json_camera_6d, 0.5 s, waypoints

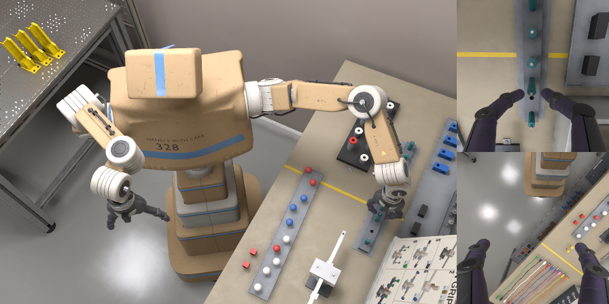R -236 184 1195, 8 49 87, 99 -15 -1, 126, tips 0 -74 146, 0 74 147. L 500 202 1484, 8 49 87, 89 36 -29, 25, tips 0 21 146, 0 -21 147. Base. Camera 2365, -8 -49 -87
{"right": {"position": [-0.236, 0.184, 1.195], "rotation": [-0.121, -0.861, 0.494, 0.989, -0.146, -0.012], "gripper": 0.126, "thumb": [0.000, -0.074, 0.146], "index": [0.000, 0.074, 0.147]}, "left": {"position": [0.500, 0.202, 1.484], "rotation": [0.458, -0.793, 0.402, 0.885, 0.364, -0.290], "gripper": 0.025, "thumb": [0.000, 0.021, 0.146], "index": [0.000, -0.021, 0.147]}, "base": [0.000, 0.000, 0.000]}

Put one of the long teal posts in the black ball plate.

{"right": {"position": [-0.236, 0.184, 1.195], "rotation": [-0.121, -0.860, 0.495, 0.989, -0.146, -0.013], "gripper": 0.126, "thumb": [0.000, -0.074, 0.146], "index": [0.000, 0.074, 0.147]}, "left": {"position": [0.501, 0.208, 1.497], "rotation": [0.458, -0.792, 0.404, 0.885, 0.363, -0.292], "gripper": 0.000, "thumb": [0.000, 0.012, 0.146], "index": [0.000, -0.010, 0.147]}, "base": [0.000, 0.000, 0.000]}
